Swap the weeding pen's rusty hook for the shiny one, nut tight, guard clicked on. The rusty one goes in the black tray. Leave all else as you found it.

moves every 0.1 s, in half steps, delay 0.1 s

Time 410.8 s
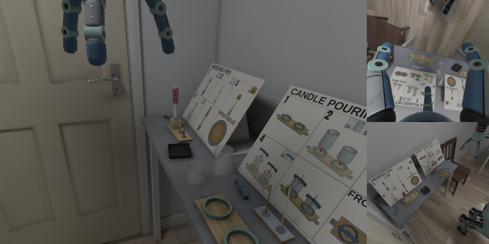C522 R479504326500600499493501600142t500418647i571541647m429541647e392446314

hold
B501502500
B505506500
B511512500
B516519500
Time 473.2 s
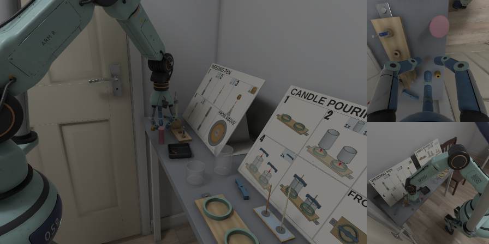C522 R481590464500600500404500528030t500477646i521511646m480512646e447473406

R458494546500494500500
R454500549500496500500
R463504539
R479506523502498500500
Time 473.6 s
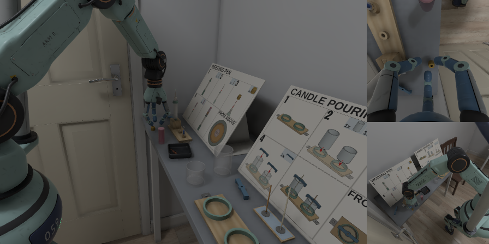C522 R473589473500600500403500524030t500477646i521511646m480512646e443474410

R491506509
R498502502
hold
hold
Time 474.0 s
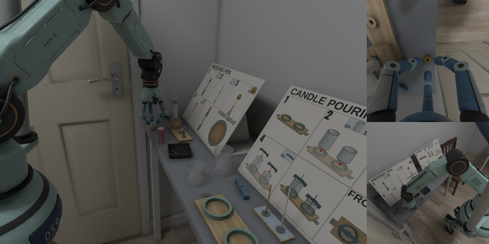C522 R470590477500600500403500523030t500477646i521511646m480512646e442475412

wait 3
R500514500500502500500
R502528500
R502530500498502500500
R500524500
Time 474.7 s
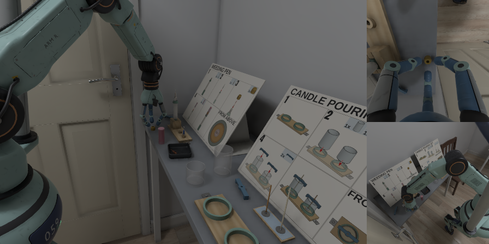C522 R470593476500600500403500524030t500477646i521511646m480512646e442477413

R500518500
R500514500
R500510500
hold
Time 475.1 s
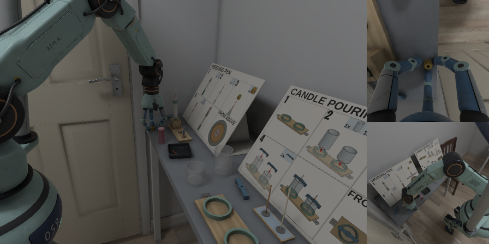C522 R470598477500600500403500524030t500477646i521511646m480512646e443479415

hold
Rt500505500i496498500m504498500
Rt500509500
Rt500504500i496498500m504498500
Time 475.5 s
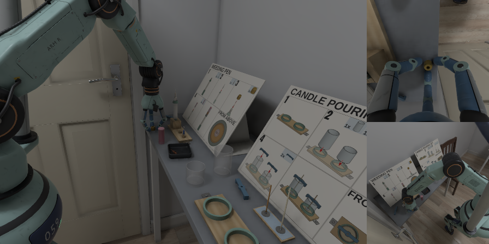C522 R470598476500600500403500524026t500480646i519510646m481511647e443479415

Rt500504500i496498500m504497500
Ri496498500m504497500
Rt500501500i499500499m501499499
Rt500504498i494497497m506497497
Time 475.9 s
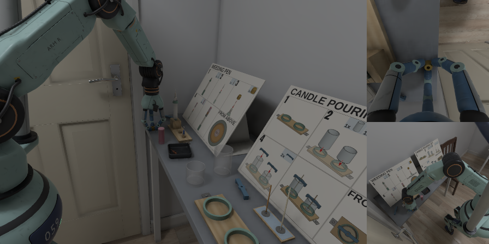C522 R470598476500600500403500524017t500485646i515508647m486508647e443479415

Rt500509496i488493494m511494494
Rt500511495i486492492m514492492
hold
Ri487493493
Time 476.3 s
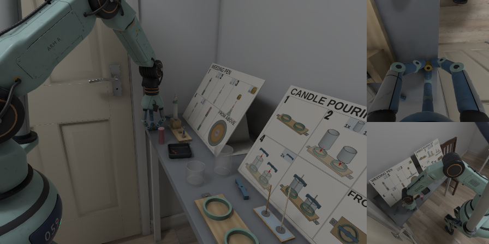C522 R470598476500600500403500524013t500486645i513507645m487507645e443479415

hold
hold
R500482500
R500462500502498500500
R500436498502494500500
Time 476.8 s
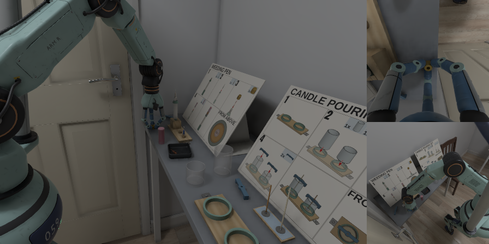C522 R471596477500600500403500524013t500486645i513507645m487507645e443479415

R500414500500490500500
R500402500500478500500
R500396500500464500500
R500394500498458500500
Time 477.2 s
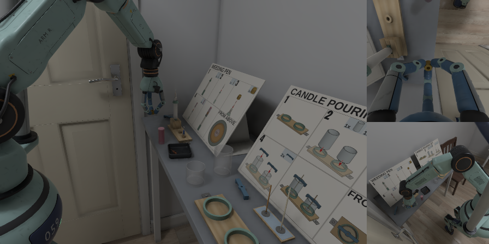C522 R471577476500600501401500511013t500486645i513507645m487507645e440471408

R502392500498456500500
R512396502500458500500
R527404504500458500500
R560434508498456500500
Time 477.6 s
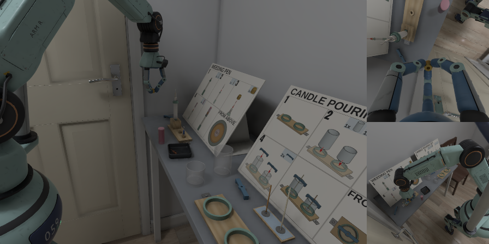C522 R472553477501600501402501479013t500486645i513507645m487507645e436464402

R586466512498456500500
R595492515500458500500
R586506512500458500500
R555518507500458500500
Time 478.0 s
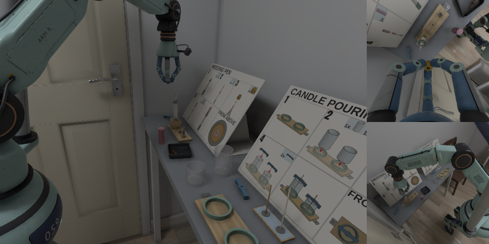C522 R490547479500600500414500449013t500486645i513507645m487507645e442470405

R525524503502460498500
R504516501502474498500
hold
R500502500
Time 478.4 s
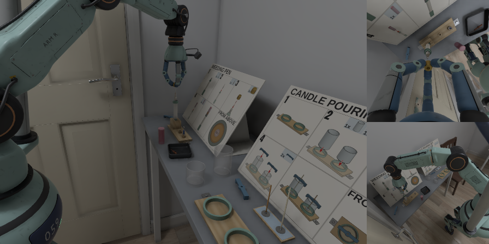C522 R495550479500600500429500430013t500486645i513508645m487507645e446475408

hold
R500500500
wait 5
R500508502
R500516502
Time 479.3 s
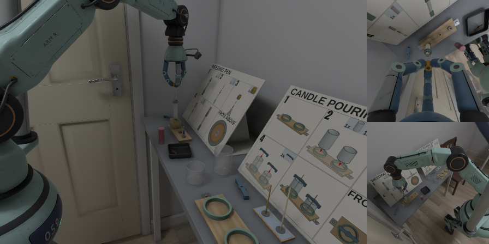C522 R495550479500600500428500430013t500486645i513508645m487507645e446475408

R500520502
R500520500
R500516500
R500512500
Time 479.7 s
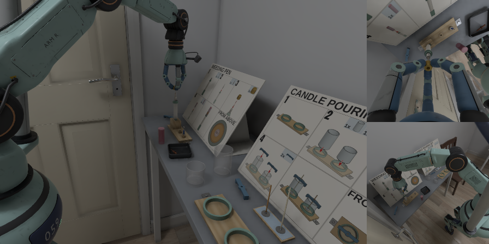C522 R495554480500600500428500430013t500486645i513507645m487507645e447475408

R500510500
R500508500
R500508500
R500508500
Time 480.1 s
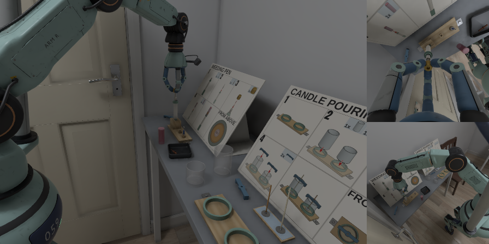C522 R495556480500600500428500430013t500486645i513507645m487507645e447476409

hold
hold
hold
R500512500
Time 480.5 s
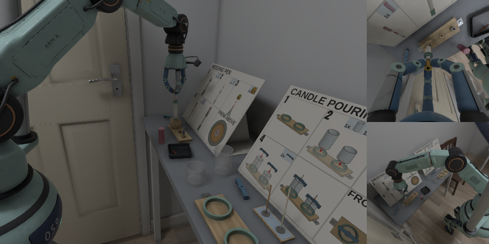C522 R495558480500600500428500430013t500486645i513508645m487507645e447476409

R500524500
R500526500
R500520500
R500516500
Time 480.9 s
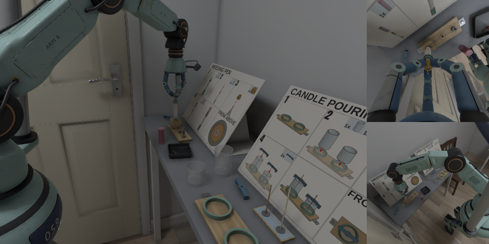C522 R495562480500600500428500430013t500486645i513508645m487507645e448477409

R500512500
R500508500
Rm512493494
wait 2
R500504500498530502500
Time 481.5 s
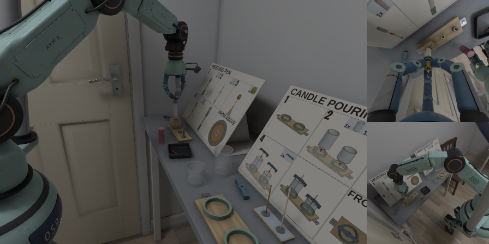C522 R495564480500600500428501430013t500486645i513507645m487507645e448478410

R500504498498562502500
R500504500500588500500
R500504500500606500500
R500504500498612500500
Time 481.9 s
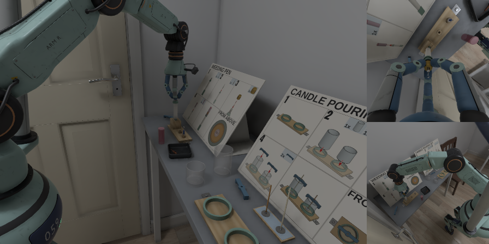C522 R495564480500600500407500464013t500486645i513507645m488507645e448478410

R500504500498614502500
R500504500500614502500
R500504500500616500500
R498504500498616500500
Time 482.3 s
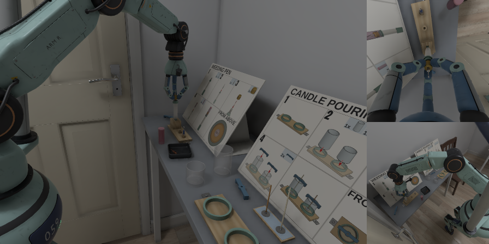C522 R495564480500600501411500546013t500486645i513507645m488507645e448478410

R498504500498616502500
R500504500498614502500m511492493
R500504500498614500500
R500504500500616500500
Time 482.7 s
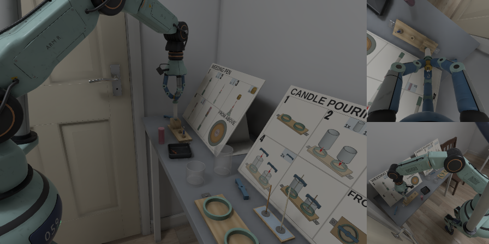C522 R495564480500600500476500597013t500486645i513507645m488507645e448478410

R500504500500616500500
R500504500500614502500
R500504502500614502500
R500504500498614500500
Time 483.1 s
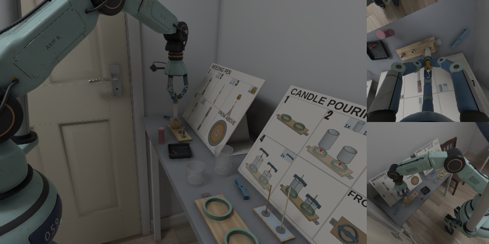C522 R495564480500600500558500581012t500486645i513507645m488507645e448478410

R500504500498614500500
R500504500500614500500
R500504500500616500500
R500504500500616502500
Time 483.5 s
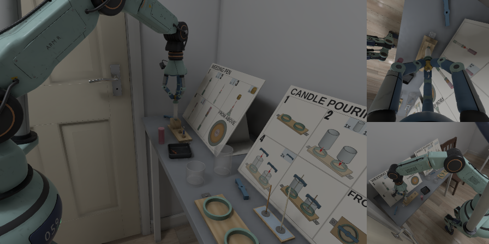C522 R495564480500600500600500510012t500486645i513507645m488507645e448478410

R500504500500616502500
R500504500498614500500
R500504500498614500500t500510495i486495493m510492494
R500504500500614500500
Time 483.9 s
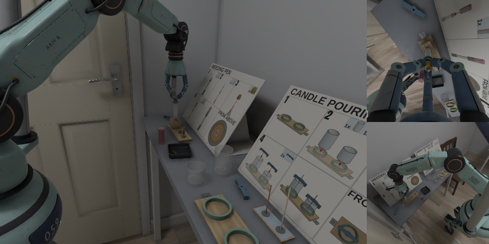C522 R495564480500600500572500431012t500486645i513507645m488507645e448478410

R500504500500614500500
R500504500498616502500
R500504500498608502500
R500504500500568500500
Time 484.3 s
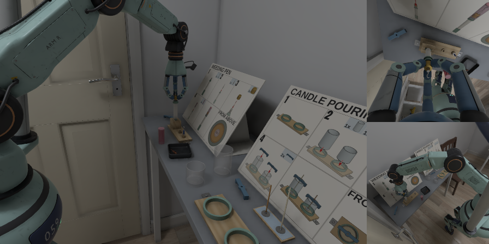C522 R495564480500600500496500400013t500486645i513508645m487507645e448478410

R500504500500526500500
Ri488493494m512492494
hold
Rt500507496i491495495m509494495
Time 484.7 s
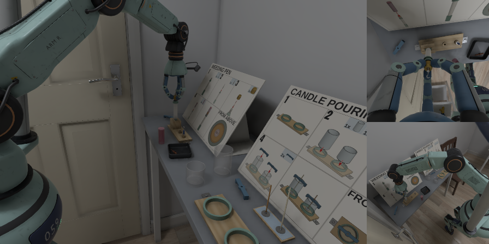C522 R495564480500600500466500406013t500486645i513508645m487507646e448478410

Rt500503499i497498499m503498499
Rt500499500i501501500m499500500
Rt500497500i502502500m497502500
Rt500496500i503502500m497502500
hold
Rt500497500
Rt500497501i502501501m498501501
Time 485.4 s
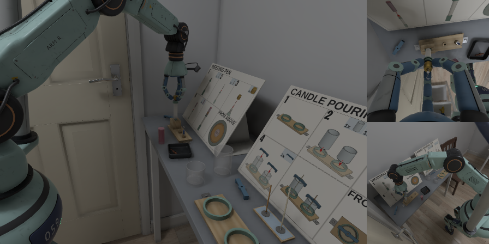C522 R495565480500600500466500406021t500482646i516510646m483509646e448478410

R500500500500492500500m498502501
R500500500500450500500i502501501
R500500500500406500500t500499500m499501500
R500500500500384500500
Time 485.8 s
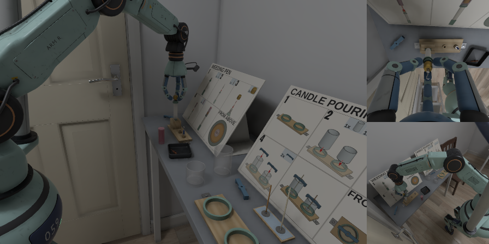C522 R495565480500600500491500400025t500479646i518511646m482510647e448478410

R500498500502380500500
R500498500502380500500
R500500500502380500500
R500500500500380500500
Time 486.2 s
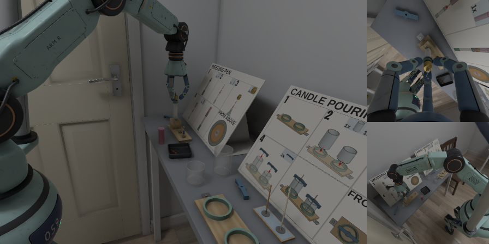C522 R495564480500600500572500430026t500479646i518511647m481510647e448478410

R500500500500380500500
R500500500502382500500
R500500500502382500500
R500498500500382500500
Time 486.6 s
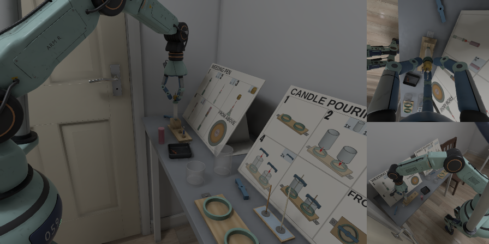C522 R495564480500600500599500513026t500479646i518511647m481510647e448478410

R500498500500382500500
R500500500502380500500
R500500500502380500500
R500500500500380500500
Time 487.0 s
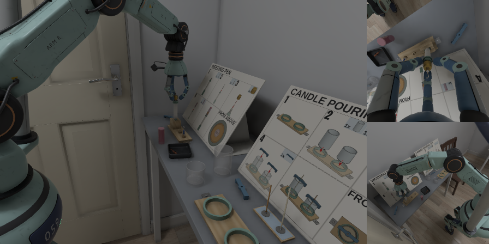C522 R495564480500600500552500586026t500479646i518511647m481510647e448478410

R500500500500382498500
R500500500500382498500
R500498500500382500500
R500498500500380500500
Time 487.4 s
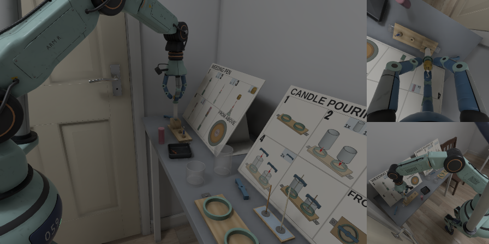C522 R495564480500600500466500594026t500479646i518511647m481510647e448478410

R500500500502380500500
R500500500502380500500
R500500500500390500500t500504500i496497500m504498500
R500500500500432500500
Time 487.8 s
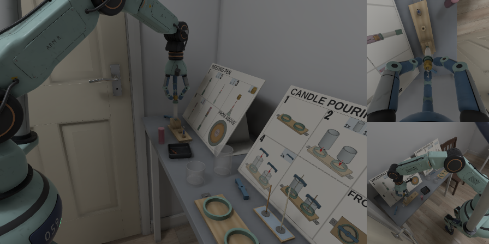C522 R495564480500600500405500532026t500479646i518511647m481510647e448478410

R500500500500476500500t500504500i496497500m504498500
Rt500501500i499499500m501500500
Rt500504499i495497498m505497498
Rt500508496i489494494m511494494
R500500500500508500500
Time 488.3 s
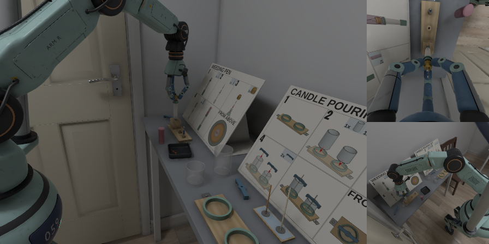C522 R495564480500600500401500512017t500483646i514508647m486508646e448478410

R500500500500550500500t500507497
R500500500500594500500m509494495
R500500500500616500500t500508497i489494494m510493495
R500500500498620500500t500509496i487494493m511492494
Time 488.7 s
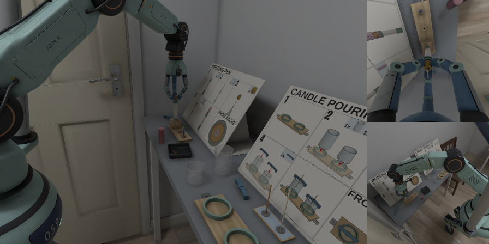C522 R495564480500600500411500546014t500485646i513507646m488508645e448478410

R500500500498618500500t500510495i486494492m512491493
R500500500500620500500m511491493
R500500500500620500500
R500500500500620502500
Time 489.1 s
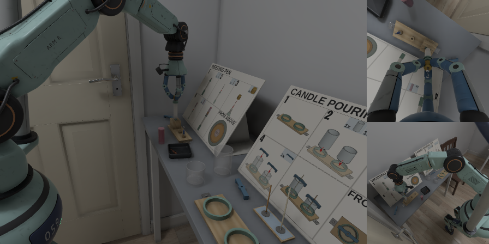C522 R495564480500600500481500598013t500485646i513506646m488508645e448478410

R500500500500618502500
R500500500498618500500
R500500500498620500500
R500500500500620500500
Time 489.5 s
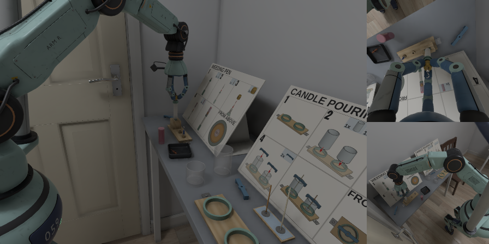C522 R495564480500600500565500576013t500485646i513506645m488508645e448478410

R500500500500620500500
R500500500500620500500
R500500500500620500500
R500500500500620500500
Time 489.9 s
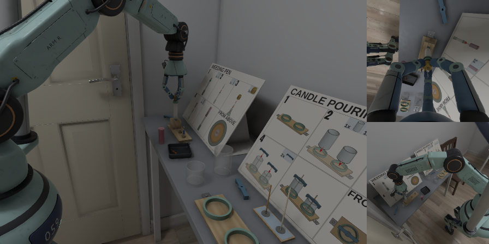C522 R495564480500600500600500496013t500485646i513506645m488508645e448478410

R500500500500618500500
R500500500500618500500i485495493m511491493
R500500500500620500500
R500500500500620500500
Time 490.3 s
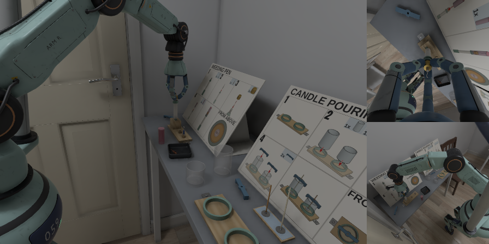C522 R495564480500600500560500420013t500485646i513506645m488507645e448478410

R500502500498620500500
R500502500498610502500
R500500500500570500500
R500500500500526500500
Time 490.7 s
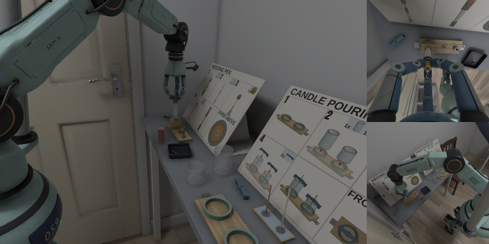C522 R495564480500600500477500403013t500485646i513507646m488507645e448478410

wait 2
Rt500508496i489496494m508493495
Rt500503499i496498499m503498499
Rt500499500i501500500m499500500
Rt500497500i503502500m498501500
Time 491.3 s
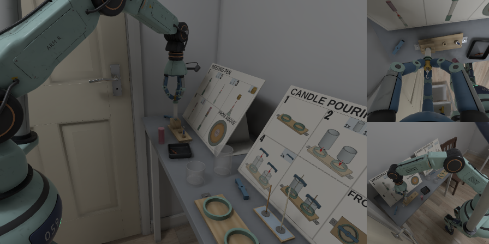C522 R495564480500600500466500406014t500485646i513507646m487508646e448478410

Rt500496500i503502500m497501500
Ri502502500
Ri502502500m498501500
Rt500499500i502502500m498501500
R500500500500492500500t500499500m498501500
